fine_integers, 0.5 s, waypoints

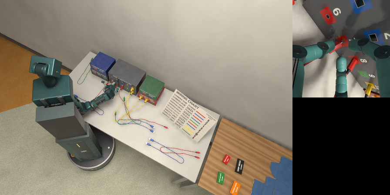R 333 -367 868, 63 -52 -58, -32 -85 41, 26, tips 0 -21 152, 19 11 153, -18 10 152. Base. Camera -630 -333 2449, 44 -17 -88, -21 -97 8
33346,-36682,86788,23959,-1918,10280,2602,0,-2091,15242,1924,1111,15313,-1802,1040,15238,0,0,0

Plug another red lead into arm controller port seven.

30567,-34310,88949,23954,-1917,10289,2565,0,-2055,15274,1824,1011,15213,-1804,1064,15234,-3,0,-4
